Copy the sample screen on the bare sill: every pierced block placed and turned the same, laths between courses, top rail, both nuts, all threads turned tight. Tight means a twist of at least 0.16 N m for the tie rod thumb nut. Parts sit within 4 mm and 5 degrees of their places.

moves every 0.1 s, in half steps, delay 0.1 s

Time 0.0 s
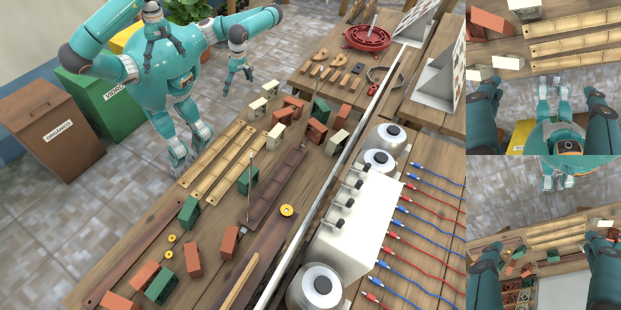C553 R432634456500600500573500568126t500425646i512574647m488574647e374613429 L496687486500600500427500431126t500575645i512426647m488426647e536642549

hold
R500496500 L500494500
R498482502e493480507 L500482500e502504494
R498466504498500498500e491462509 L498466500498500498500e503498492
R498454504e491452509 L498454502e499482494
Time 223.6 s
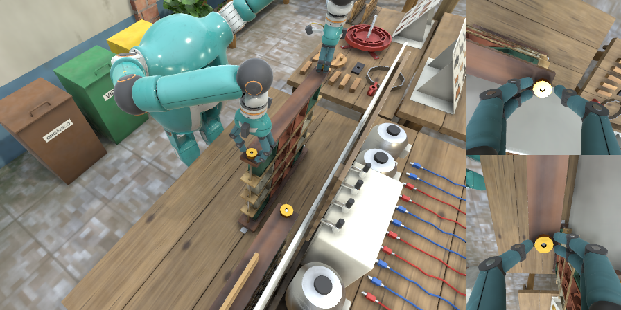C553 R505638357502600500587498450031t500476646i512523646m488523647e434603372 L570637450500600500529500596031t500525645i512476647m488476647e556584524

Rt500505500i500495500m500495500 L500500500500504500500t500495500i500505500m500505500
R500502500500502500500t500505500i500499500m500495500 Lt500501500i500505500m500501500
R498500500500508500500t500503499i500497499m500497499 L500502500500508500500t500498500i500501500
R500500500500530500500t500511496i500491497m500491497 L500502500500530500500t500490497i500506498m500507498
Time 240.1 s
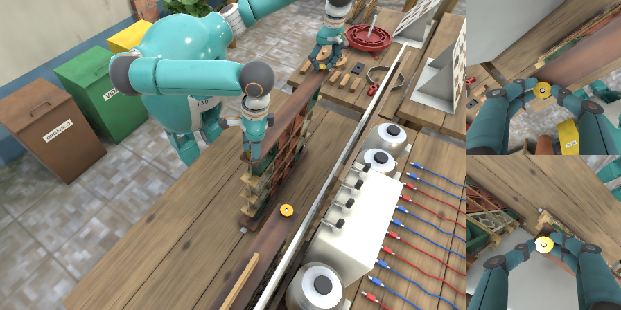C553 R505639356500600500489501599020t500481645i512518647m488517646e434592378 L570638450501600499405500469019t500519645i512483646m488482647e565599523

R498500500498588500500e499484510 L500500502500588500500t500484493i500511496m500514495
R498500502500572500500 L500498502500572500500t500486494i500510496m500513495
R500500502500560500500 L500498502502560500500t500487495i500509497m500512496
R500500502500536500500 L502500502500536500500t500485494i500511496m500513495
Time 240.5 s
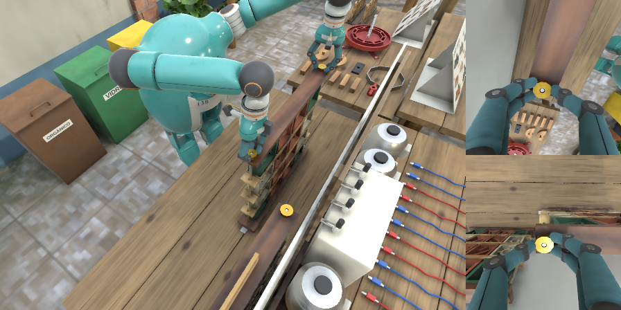C553 R505639356500600500556500583020t500480645i512517646m488518646e434590379 L569639450500600499408501538020t500519645i512483646m488482646e566601523

R500500500 L502500502t500482493i500514495m500515495
Rt500518493i500489496m500484495 Lt500479491i500517494m500516494
hold
R502500498500502500500 L500500500502504500500
R502500498500516500500 L500500500502516500500t500480491e498496500
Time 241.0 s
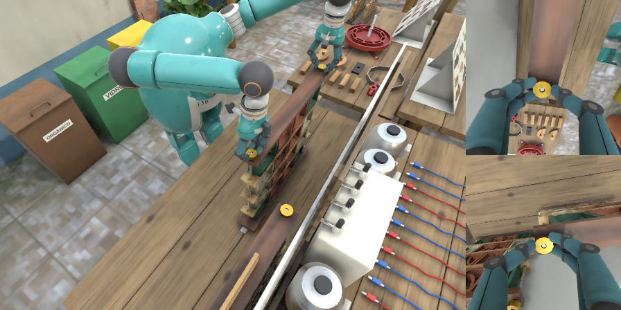C553 R505639357500600500565500576019t500481645i512516646m488518647e434589380 L569639450500600499412501548020t500519645i512482646m488483646e566602523

R502500498500530500500t500517493i500490496m500485494 L500500500500530500500
R502500498500538500500 L500500500500538502500
R500500498500538500500t500516493i500493497 L500500498500538502500t500481492i500518493m500513495
R500500498498534498500 L498500498500534500500
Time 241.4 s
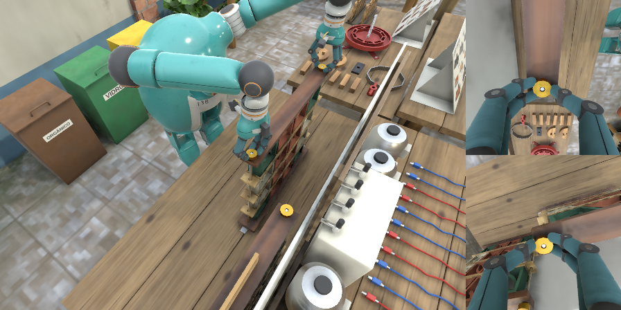C553 R505639357500600500577500564019t500481645i512515646m488519647e434589380 L570639451500600499422501563018t500518645i512481647m488484646e566602523

R500498498498530498500 L498500498500530500500
R502498498500520500500t500517493i500493498m500483494 L498500498500520500500t500482492m500510496
hold
hold
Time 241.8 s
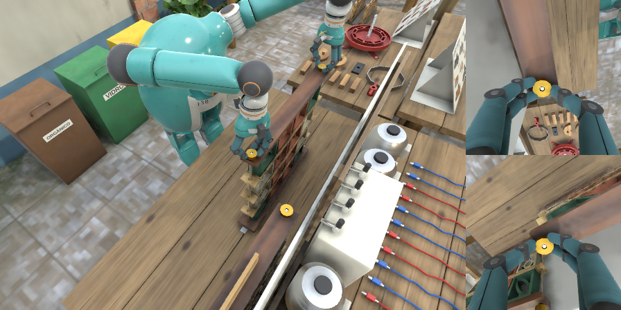C553 R504639357501600500588500548018t500481645i512514646m488519647e434588381 L570639451500600499435501576018t500518645i512480647m488485646e567603523

R502498496t500513495i500495498m500486495 L496498496t500487495i500514495m500507497
R502496496t500505499i500498500m500495499 L496496496t500495498i500505498m500502499
Rt500499500i500501500m500501500 Lt500501500i500499500m500499500
R502492496t500498500i500502500m500502500 L496494496t500502500i500498500m500498500
R502482496t500497499i500503499m500503499 L496482496t500503500i500497500m500497500
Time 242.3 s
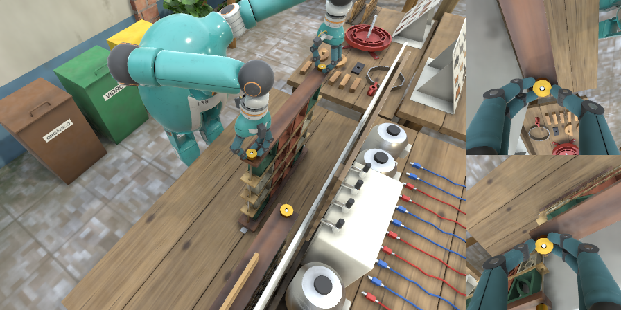C553 R505639357500600500588500547022t500479646i512515646m488520647e434588381 L570638451500600499436501577021t500520645i512479647m488484646e567603523

R498472498t500497499i500504499m500504499 L498472500t500504500i500496500m500496500
R486474501t500495500i500508500m500505500 L501474510500500500500t500505500m500493500
R471484506t500497500m500503500 L504484524502498500500
R451488508 L506488545500496500500
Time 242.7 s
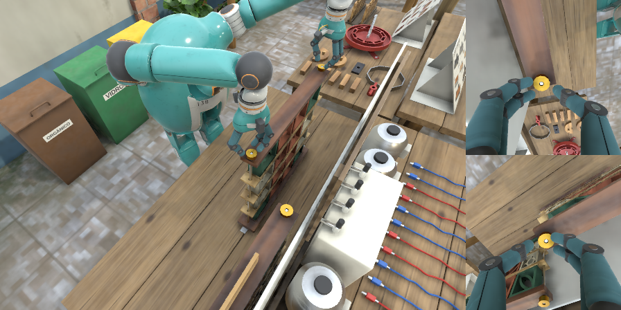C553 R503634357500600500589500546030t500475645i512521646m488524646e434586382 L570634452500600499437501577030t500524645i512475647m488478646e566601523

R435488509 L507490561500492500500
R417492509 L507502579500488500500e490500575
R405500510 L507520589500486500500
R393514509 L504540597500482500500
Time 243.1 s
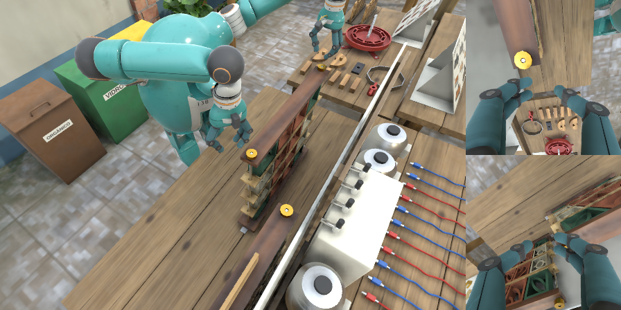C553 R488632359501600500589500546033t500474645i512525646m488525646e419583379 L572633466500600499431501573034t500526645i512475647m488475646e565601534

R385526508e380508494 L500558596500480500500
R381534506e378518498 L498568596502482500500
R379542504e380532500 L496570596502486500500
R383550504 L497566588500488502500
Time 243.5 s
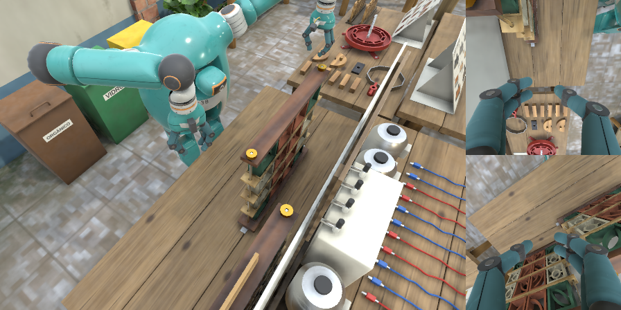C553 R466637360501600499589499546033t500474645i512525646m488525646e393584378 L572644484501600499423501564034t500526645i512475647m488475646e559606556

R385550504 L497558578500490502500
R385554502 L497546560502492500500
R387552503500502500500 L497528538500494500500
R393550503 L498512518
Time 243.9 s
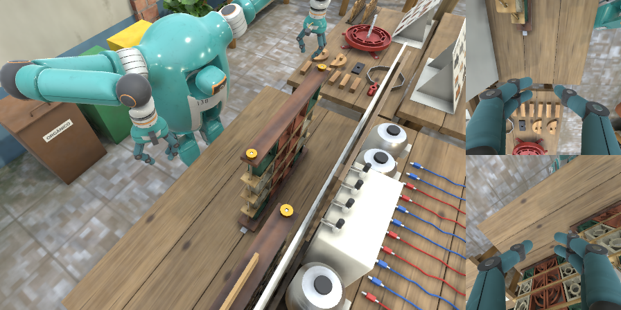C553 R438649361501600499589499546033t500474645i512525646m488525646e369596380 L571657502500600499418501557034t500526645i512475647m488475646e549609572

R403544504 L501504506
R426534502e444560527
R452522500e464544517
R476510500 L500500500
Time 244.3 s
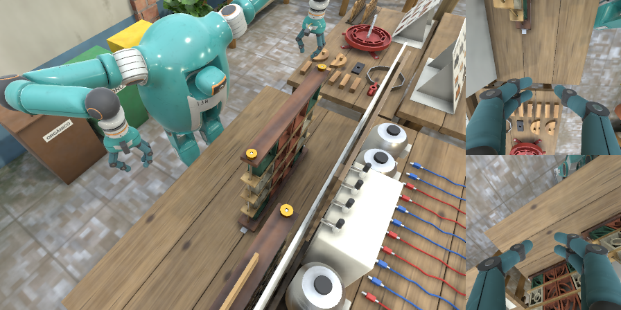C553 R421657361502600499589499546033t500474645i512525646m488525646e351611387 L571658503500600499418501557034t500526645i512475647m488475646e547610575

hold
hold
hold
hold
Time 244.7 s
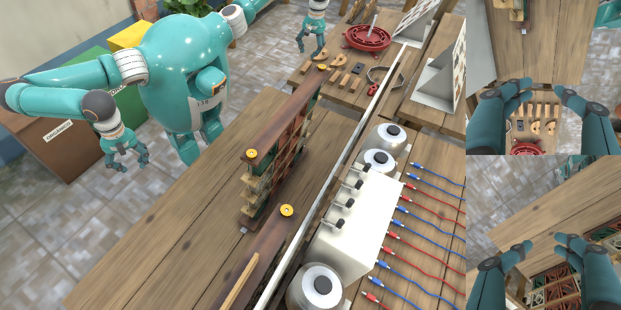C553 R418659361501600499589499546033t500474645i512525646m488525646e348614388 L571658503500600499418501557034t500526645i512475647m488475646e547610575

hold
hold
hold
hold
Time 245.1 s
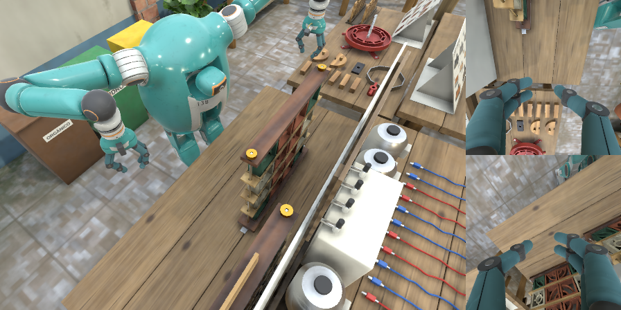C553 R418659361501600499589499546033t500474645i512525646m488525646e348614388 L571658503500600499418501557034t500526645i512475647m488475646e547610575

hold
hold
hold
hold
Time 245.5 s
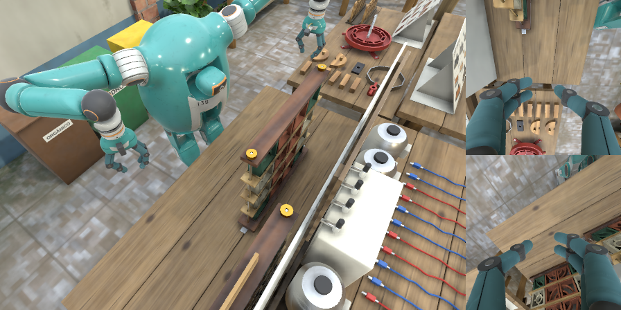C553 R418659361501600499589499546033t500474645i512525646m488525646e348614388 L571658503500600499418501557034t500526645i512475647m488475646e547610575

done
